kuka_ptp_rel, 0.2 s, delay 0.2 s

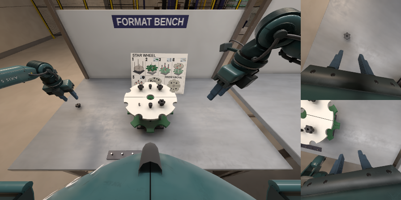R joints 100 65 -79 122 -80 97 32, 389 -245 294, 14 8 -99, 45 -90 -1, 43. L joints 99 63 -112 76 -88 67 29, 536 468 134, 18 5 -98, 28 -96 0, 47. Torso joints 412. Base. Head 0 45. Camera 111 0 543, 71 0 -71, 0 -100 0

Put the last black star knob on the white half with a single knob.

R: PTP_REL {A1 -0.34, A2 3.99, A3 0.83, A4 -0.87, A5 0.31, A6 1.24, A7 -4.10}
L: PTP_REL {A1 -3.94, A2 -3.40, A3 0.61, A4 -7.00, A5 1.56, A6 -2.48, A7 -0.51}
